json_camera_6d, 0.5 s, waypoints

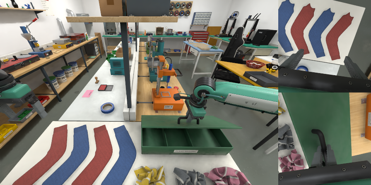R 258 138 560, 0 75 66, 2 -66 75, 12. L -421 82 400, 0 81 58, -100 0 0, 110. Base. Head 0 36. Camera 651, 0 -81 -58
{"right": {"position": [0.258, 0.138, 0.560], "rotation": [-1.000, -0.012, 0.017, 0.020, -0.660, 0.751], "gripper": 0.012}, "left": {"position": [-0.421, 0.082, 0.400], "rotation": [0.002, 0.582, -0.813, -1.000, 0.002, -0.001], "gripper": 0.110}, "base": [0.000, 0.000, 0.000], "head": [-0.001, 0.620]}

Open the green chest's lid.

{"right": {"position": [0.256, 0.110, 0.568], "rotation": [-1.000, -0.009, 0.017, 0.019, -0.647, 0.762], "gripper": 0.009}, "left": {"position": [-0.421, 0.082, 0.400], "rotation": [0.002, 0.582, -0.813, -1.000, 0.001, -0.001], "gripper": 0.110}, "base": [0.000, 0.000, 0.000], "head": [-0.001, 0.620]}
